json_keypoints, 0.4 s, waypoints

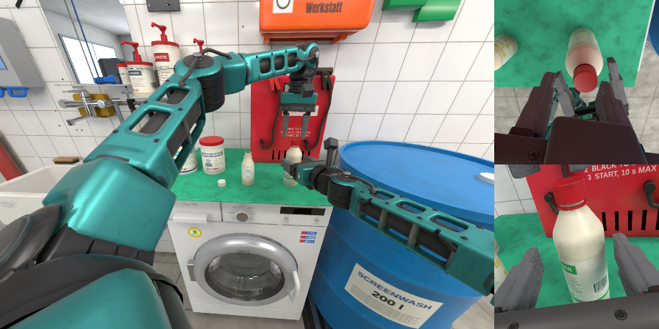R 547 332 108, 47 88 -11, 88 -47 0, 74. L 554 356 194, 0 1 -100, 56 -83 0, 46. Camera 101 69 339, 59 67 -44, 75 -66 0
{"right": {"points": [490.6, 226.5, 121.6, 505.5, 353.7, 107.8, 588.1, 309.5, 108.1]}, "left": {"points": [554.0, 355.4, 313.5, 572.1, 328.8, 193.4, 535.6, 383.2, 193.7]}}

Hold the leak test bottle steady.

{"right": {"points": [441.6, 193.3, 109.3, 439.8, 320.0, 91.5, 523.6, 289.9, 91.7]}, "left": {"points": [489.2, 406.0, 320.1, 506.8, 380.8, 200.0, 471.9, 432.7, 200.2]}}
